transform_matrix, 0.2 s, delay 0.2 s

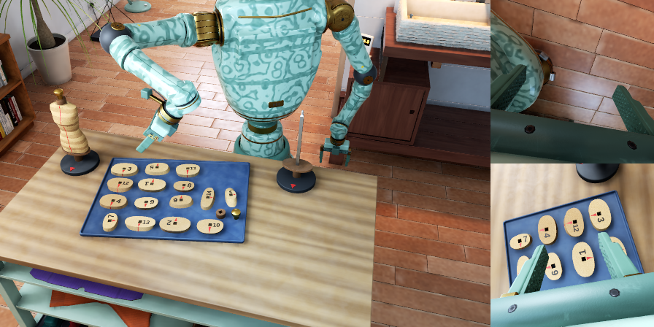R 377 -493 1037, -24 -60 -76, -93 37 0, 64. L 12 358 462, 0 0 -100, 47 88 0, 110. Base. Camera 1489 -498 1862, -73 21 -65, 27 96 0
right matrix: -0.278 -0.931 -0.238 0.377 -0.712 0.366 -0.599 -0.493 0.644 0.003 -0.765 1.037; gripper: 0.064
left matrix: -0.881 0.473 -0.004 0.012 0.473 0.881 -0.001 0.358 0.003 -0.003 -1.000 0.462; gripper: 0.110
base: 0.000 0.000 0.000

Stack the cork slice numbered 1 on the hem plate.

right matrix: -0.282 -0.932 -0.229 0.377 -0.715 0.363 -0.598 -0.492 0.640 -0.005 -0.768 0.927
left matrix: -0.881 0.473 -0.003 0.012 0.473 0.881 -0.001 0.358 0.002 -0.003 -1.000 0.462
